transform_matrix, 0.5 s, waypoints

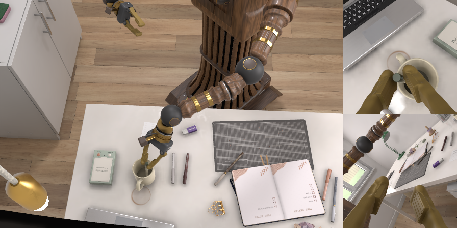R 427 -138 222, 7 100 -2, 40 -4 -91, 32. L 761 315 168, 65 9 -76, 17 -98 4, 11. Camera 983 791 1484, -28 -38 -88, -75 65 -5
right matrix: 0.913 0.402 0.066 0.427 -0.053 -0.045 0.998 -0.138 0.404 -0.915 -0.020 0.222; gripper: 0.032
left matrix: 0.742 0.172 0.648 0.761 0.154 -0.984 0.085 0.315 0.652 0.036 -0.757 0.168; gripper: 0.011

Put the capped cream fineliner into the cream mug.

right matrix: 0.913 0.403 0.064 0.427 -0.051 -0.045 0.998 -0.138 0.405 -0.914 -0.020 0.221
left matrix: 0.743 0.172 0.646 0.761 0.154 -0.984 0.085 0.317 0.651 0.036 -0.758 0.136; gripper: 0.026
